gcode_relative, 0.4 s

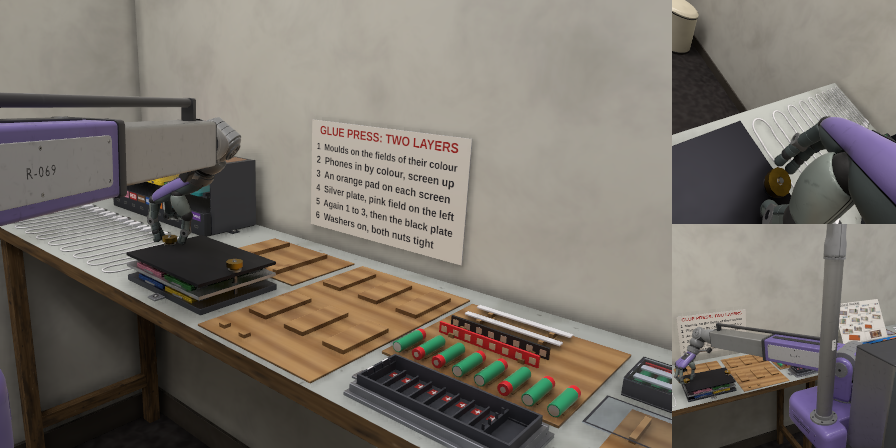R 658 490 875, 1 0 -100, -36 93 0, 38, tips 15 21 122, 24 74 123, 6 74 123, -9 32 79, -18 32 70. Base. Camera 0 -559 1237, 71 65 -27, 68 -74 2

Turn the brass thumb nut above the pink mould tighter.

G91 G1 X-0.8 Y-0.7 Z0.6 A0.0 B0.0 C0.0 S29.4
M100 (thumb) -0.1 6.9 -1.0
M100 (index) 0.1 -3.2 -0.2
M100 (middle) 0.0 -3.2 -0.1
